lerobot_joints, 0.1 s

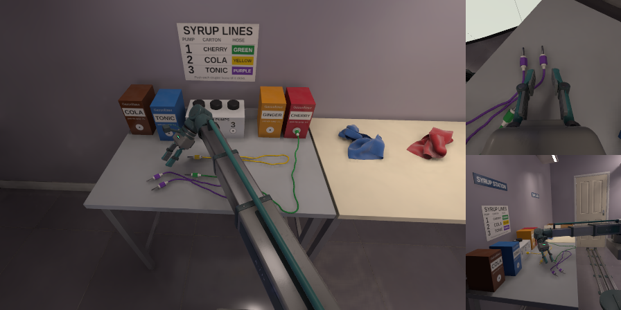R joints -25 92 168 140 48 -100 84, 643 462 891, -45 60 -67, 80 59 0, 30. Torso joints 530. Base. Head 2 44. Camera 37 173 1523, 71 3 -70, 4 -100 0
{"j1.pos": -25.1, "j2.pos": 91.7, "j3.pos": 167.5, "j4.pos": 140.0, "j5.pos": 47.9, "j6.pos": -99.8, "j7.pos": 83.8, "grip.pos": 32, "t1.pos": 530.0, "forward.pos": 0.0, "left.pos": 0.0, "turn_left.pos": 0.0, "pan.pos": 2.1, "tilt.pos": 44.3}

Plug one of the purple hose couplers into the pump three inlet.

{"j1.pos": -26.3, "j2.pos": 90.9, "j3.pos": 169.9, "j4.pos": 142.5, "j5.pos": 47.4, "j6.pos": -100.1, "j7.pos": 82.0, "grip.pos": 32, "t1.pos": 530.0, "forward.pos": 0.0, "left.pos": -0.1, "turn_left.pos": 0.0, "pan.pos": 2.1, "tilt.pos": 44.3}
